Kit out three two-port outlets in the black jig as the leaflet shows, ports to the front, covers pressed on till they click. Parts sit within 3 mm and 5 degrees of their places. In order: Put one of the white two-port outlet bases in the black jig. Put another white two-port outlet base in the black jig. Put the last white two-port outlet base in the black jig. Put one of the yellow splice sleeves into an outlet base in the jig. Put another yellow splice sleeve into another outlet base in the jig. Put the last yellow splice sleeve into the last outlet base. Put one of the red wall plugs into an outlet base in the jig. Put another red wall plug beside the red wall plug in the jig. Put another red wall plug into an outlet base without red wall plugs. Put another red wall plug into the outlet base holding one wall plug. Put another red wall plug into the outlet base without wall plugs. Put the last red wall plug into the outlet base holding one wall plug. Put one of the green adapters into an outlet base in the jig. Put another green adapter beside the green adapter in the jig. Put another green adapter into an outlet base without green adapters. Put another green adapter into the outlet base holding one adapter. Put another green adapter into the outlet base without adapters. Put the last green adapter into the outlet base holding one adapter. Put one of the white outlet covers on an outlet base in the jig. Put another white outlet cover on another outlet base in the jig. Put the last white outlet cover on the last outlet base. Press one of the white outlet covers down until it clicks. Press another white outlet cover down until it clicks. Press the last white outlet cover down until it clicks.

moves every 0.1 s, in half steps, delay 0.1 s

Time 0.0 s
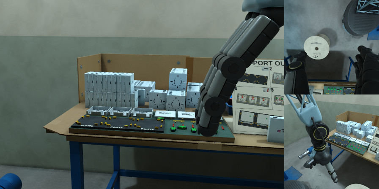C513 R540522317500600500401500516152t500408676i530590678m500590678r470590678e511345286

hold
B503500499
B510500495
B520500490
B530500485
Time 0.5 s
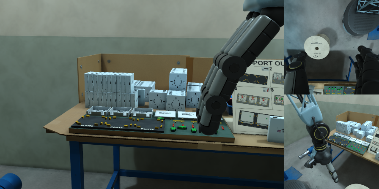C513 R540522318500600500401500517152t500408676i530590678m500590678r470590678e512345287

B539499480
R500500500 B547499475
B555499473
B561498471
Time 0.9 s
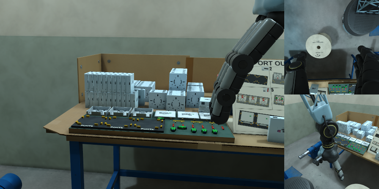C513 R547522327500600500403500523152t500408676i530590678m500590678r470590678e516345297

B565498467
B567498468
B568498467
B569498466
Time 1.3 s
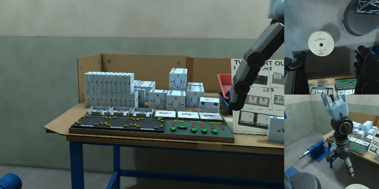C513 R558522341500600500405500532152t500408676i530590678m500590678r470590678e524345313

B567498467
B563498469
B558498472
B552499475
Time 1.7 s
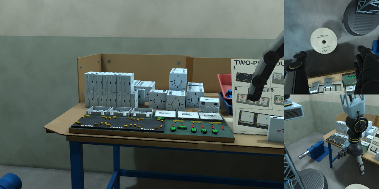C513 R571522353500600500409500542152t500408676i530590678m500590678r470590678e534345329

B545499479
B536499482
R499500499 B527499487
B517500493
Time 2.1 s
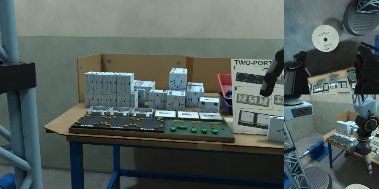C513 R580522361500600500412500547152t500408676i530590678m500590678r470590678e542345340

hold
hold
hold
hold
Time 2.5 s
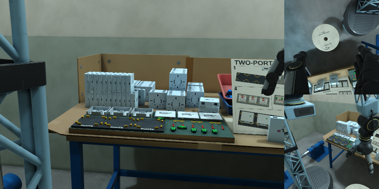C513 R581522362500600500412500548152t500408676i530590678m500590678r470590678e544345343

hold
hold
hold
hold
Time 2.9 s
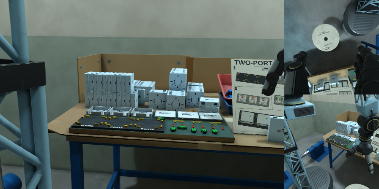C513 R581522362500600500412500548152t500408676i530590678m500590678r470590678e544345342

hold
R495500509500504500500t500501500i500499500m500499500r500499500
R488500522500508500500t500505500i500495500m500495500r500495500
R476500543500512500500t500508500i500492500m500492500r500492500
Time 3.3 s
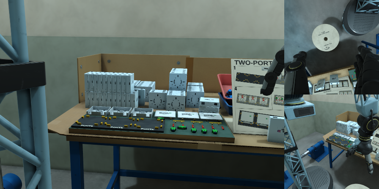C513 R580522363500600500413500550152t500408676i530589678m500589678r470589678e544345343

R466500562500516500500t500510500i500490500m500490500r500490500
R457500578501518501500t500510499i500490499m500490499r500490499
R454498586501520501500t500509499i500489499m500489499r500489499
R452498589500520503500t500507500i500489500m500489500r500489500
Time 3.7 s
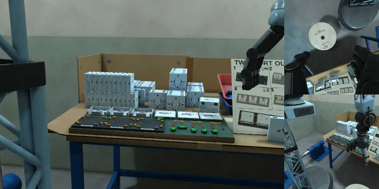C513 R573522377499600501420499560134t500420676i530577678m500577678r470577678e545342357

R450500591499520501500t500506500i500489500m500489500r500489500
R449502589500520500500t500506500i500494500m500494500r500494500
R449500589501520501500t500507500i500495500m500495500r500495500
R450498588501520501500t500508499i500496500m500496500r500496500
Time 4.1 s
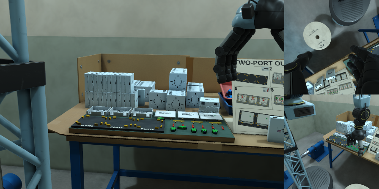C513 R562522397499600501430499572115t500427676i530566678m500566678r470566678e543340380

R450498588501520501500t500504500i500499500m500499500r500499500
R450500591501520501500t500507501i500493500m500493500r500493500
R450500591501518501500t500499500i500498500m500498500r500498500
R450500588501518501500t500502500
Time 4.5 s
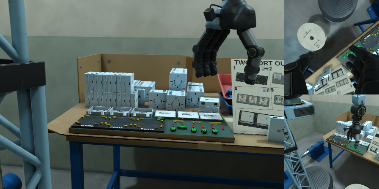C513 R552522416499600502442498582105t500433677i530561678m500561678r470561678e538339399

R450500588501520501500t500503499i500499500m500499500r500499500
R450504588501520501500t500518499i500491500m500491500r500491500
R452508589501520501500t500502499i500501500m500501500r500501500
R452518589501520501500t500499500
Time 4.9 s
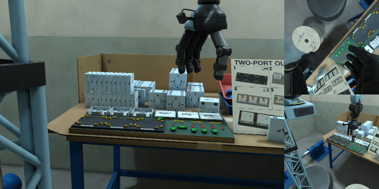C513 R541522435499600502455497589092t500441676i530557678m500557678r470557678e531339417

R449530589501520501500
R449540589501520501500
R450546588500520500500
R452546589501520499500
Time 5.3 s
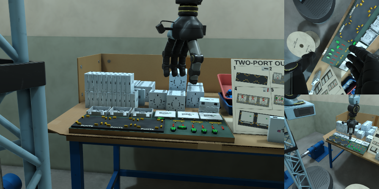C513 R531529455498600503470497595101t500437676i530561678m500561678r470561678e524345435

R450546588503520500500
R450546588503520500500
R450548588503518500500
R450548591503518500500
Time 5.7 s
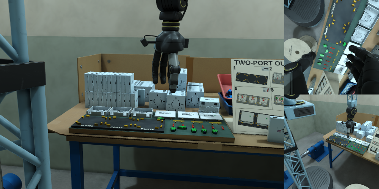C513 R521540474499600504485496599101t500437676i530561678m500561678r470561678e514355453

R449548589503520500500
R450546588501520499500
R452546586501520499500
R452548586503520500500
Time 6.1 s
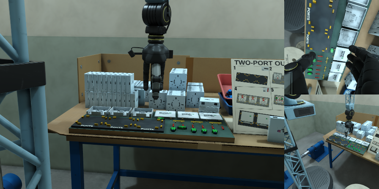C513 R510550494500600505500495600101t500437676i530561678m500561678r470561678e502366468

R456548579503520500500
R464544565503518500500
R473538549503514500500
R485528527501508499500
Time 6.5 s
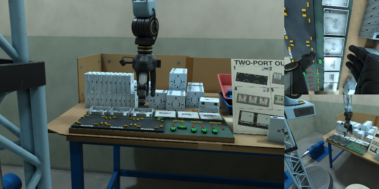C513 R501560509501600505514494599101t500437676i530561678m500561678r470561678e490378479

R495516511500504500500
hold
hold
R500500500
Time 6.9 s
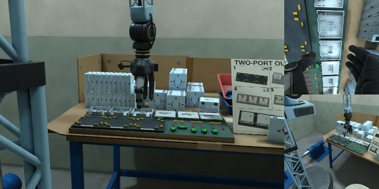C513 R500563512501600505517495598101t500437676i530561678m500561678r470561678e487382481

R500500500
hold
R503504500501496499500
R503510500501494499500
R500512500500494500500
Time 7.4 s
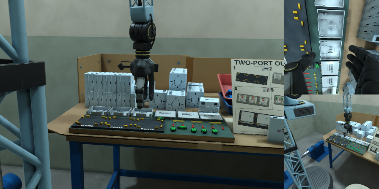C513 R500564512501600506515494599101t500437676i530561678m500561678r470561678e487383481

R500512500
R500512500
R500510500
R500510500
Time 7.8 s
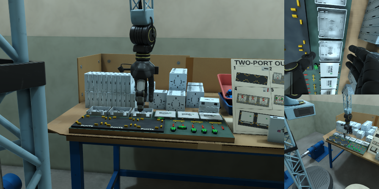C513 R500567512501600506513494599101t500437676i530561678m500561678r470561678e488385482

R501510499
R501512499
R500512500
R500512500
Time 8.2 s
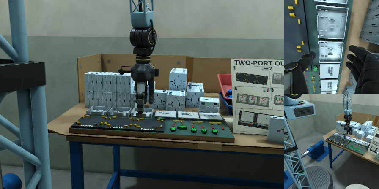C513 R500569512501600506513494599101t500437676i530561678m500561678r470561678e489387482

R500510500
R500510500
R500510500
R499512499
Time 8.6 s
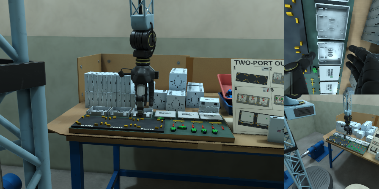C513 R500572512501600506513494599101t500437676i530561678m500561678r470561678e489390483

R499512499
R500512500
R500510500
R500510500
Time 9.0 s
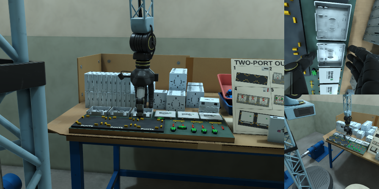C513 R500574512501600506513494599101t500437676i530561678m500561678r470561678e489392483

R500510500
R500500500
hold
hold
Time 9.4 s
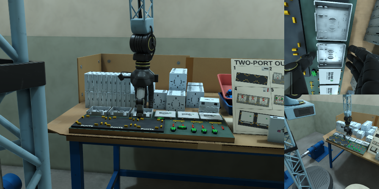C513 R500575512501600505513495599102t500436676i530561678m500561678r470561678e488393484

hold
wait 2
Rt500503500i500498500m500498500r500498500
Rt500506500i500495500m500495500r500495500
hold
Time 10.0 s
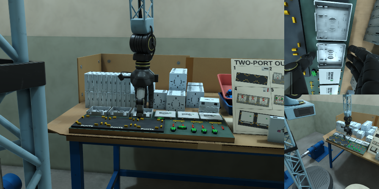C513 R500575512501600506513494599101t500437676i530561678m500561678r470561678e489393483

Ri500495500m500495500r500495500
Ri500495500m500495500r500495500
Ri500495500m500495500r500495500
Rt500503500i500495500m500495500r500495500
Rt500504500i500495500m500495500r500495500
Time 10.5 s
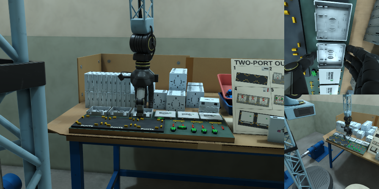C513 R500575512501600506513494599090t500441676i530554678m500554678r470554678e489393483

Rt500504500i500495500m500495500r500495500
Rt500504500i500495500m500495500r500495500
Rt500499500i500495500m500495500r500499500
Rt500503500i500499500m500499500
Rt500507500i500499500m500498500r500498500
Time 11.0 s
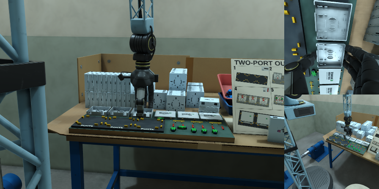C513 R500575512501600506513494599083t500442676i530548678m500548678r470549678e489393483

Rt500512500i500497500m500497500r500496500
R500498500t500511500
R500494500i500495500m500495500r500495500
R500490500
R501482499r500494499
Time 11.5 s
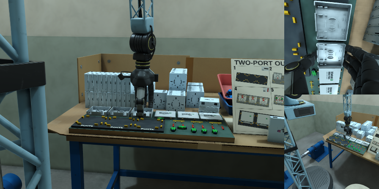C513 R500574512501600506513494599082t500444676i530549678m500549678r470549678e489393483

R501476496
R501476487
R505482474
R509490453
